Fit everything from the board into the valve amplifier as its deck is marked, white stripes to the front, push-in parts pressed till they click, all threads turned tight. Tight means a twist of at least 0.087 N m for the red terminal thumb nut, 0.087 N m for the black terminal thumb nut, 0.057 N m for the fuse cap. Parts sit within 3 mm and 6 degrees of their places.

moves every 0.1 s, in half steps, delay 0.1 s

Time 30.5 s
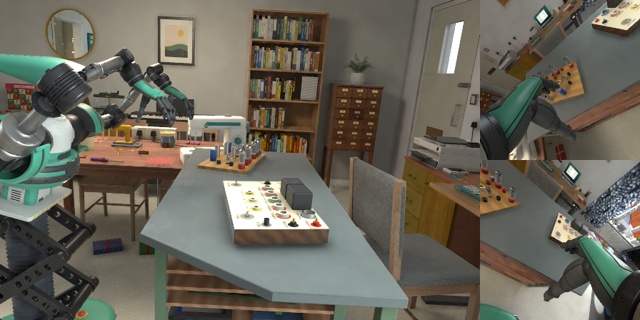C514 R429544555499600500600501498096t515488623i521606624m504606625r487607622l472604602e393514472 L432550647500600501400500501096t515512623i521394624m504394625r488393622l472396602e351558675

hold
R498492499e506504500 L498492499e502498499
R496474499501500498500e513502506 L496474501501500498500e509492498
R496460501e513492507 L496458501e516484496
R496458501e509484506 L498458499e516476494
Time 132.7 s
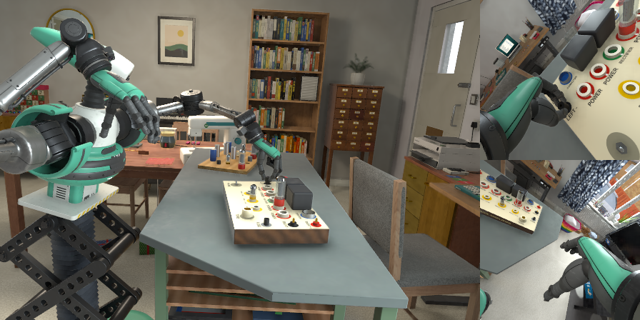C514 R442535439500600500599500485096t515488623i521606624m504606625r487607622l472604602e369544403 L529588556499600501407499536010t516466624i523441625m506441624r490459557l479458551e451533627

L502494498497590497500
L503494497498594498500e520556486
L503494497498600500500e533568464
L502494498498604502500
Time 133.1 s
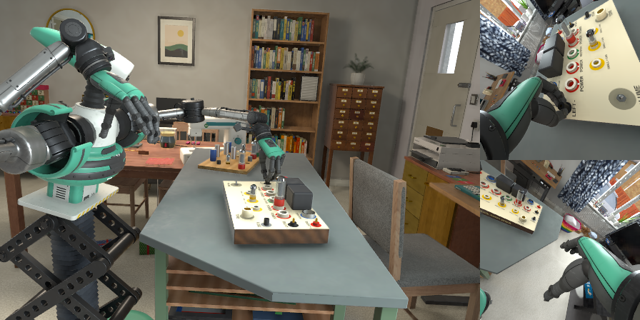C514 R442535439500600500599500485096t515488623i521606624m504606625r487607622l472604602e369544403 L530589556500600501450499587010t516467624i523441625m506442624r490458556l478458551e452541628

L502494498498608500500t499481494i499510497m500505498r500499500
L501494496496600499500t499488496i499506498m500503499
L501494496498568500500t499497499i499502499m500501499r500500499
L499496496500536500500t500501500i499500500m500499500r500501500
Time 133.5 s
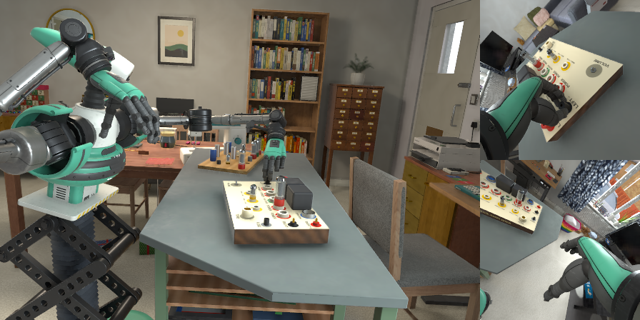C514 R442535439500600500599500485096t515488623i521606624m504606625r487607622l472604602e369544403 L530589556500600499520500598010t517467624i524441626m506442624r490457556l478458551e461549612

L499496496500516500500t499501500i499499500m500498500
L500496498t499501500i500498500m500497500
L500498500502492502500t499501499i500498499m500497500
L500500500502472502500t499501499i500498499
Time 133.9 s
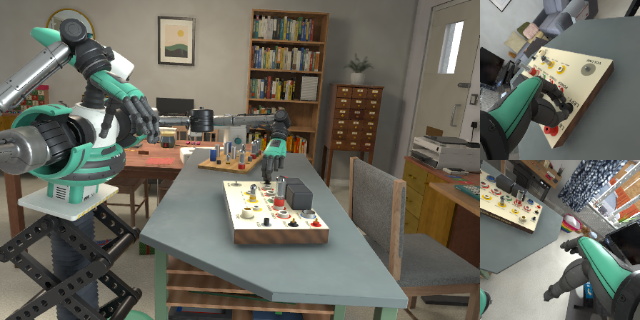C514 R442535439500600500599500485096t515488623i521606624m504606625r487607622l472604602e369544403 L530588556500600499530501595016t517470625i523439626m506440624r490458556l478458551e463548605

L500500502504436501500e470496579
L497498503502408500500i500499500m500499500
L495498503500398500500
L498500502500398500500e457480570
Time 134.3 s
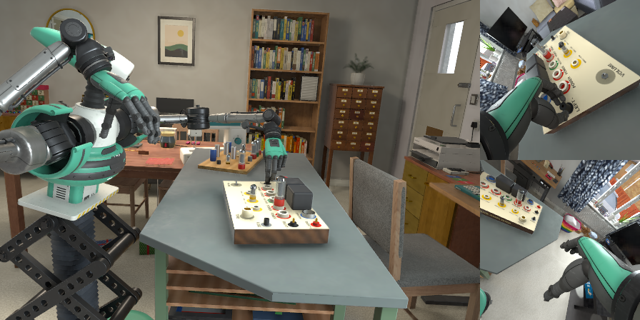C514 R442535439500600500599500485096t515488623i521606624m504606625r487607622l472604602e369544403 L530588556500600501480499598019t516471624i523437625m506438624r490458556l478458551e458548619

L500500500500402500500i500499500m500499500r500500503l500501501
L498500500500404500500t499500501i500498501m500498501r500501504l501502505
L498500500500404500500r500501507l500502504
L498500500500404500500l501502505
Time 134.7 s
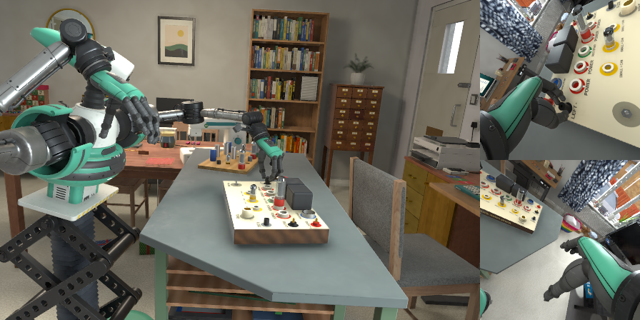C514 R442536439500600500599500485096t515488623i521606624m504606625r487607622l472604602e369544403 L530588556500600501420500561020t516471624i523435625m506436625r490459559l479459554e451543630

L500500500500402500500m500499500r500500504l500501504
L500500500502394500500r500500502l501501504
L500500500502386502500r500500502l500500502
L500498500502380500500l500500501
